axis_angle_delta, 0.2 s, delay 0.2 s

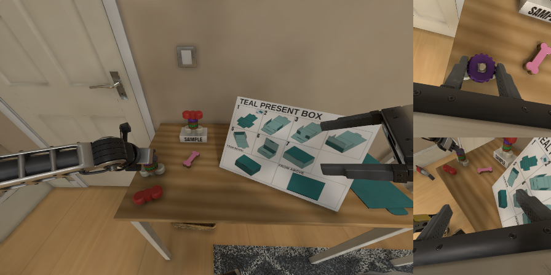R 267 -290 302, 59 58 -56, 75 -64 13, 110. L 512 129 89, 60 -12 -79, -20 -98 0, 47. Base. Camera 123 -17 483, 75 -16 -64, -20 -98 0

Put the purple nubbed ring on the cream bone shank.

right gripper: 7.1
left position: 0.0 0.0 0.0; gripper: 6.0
base: 0.0 0.0 0.0
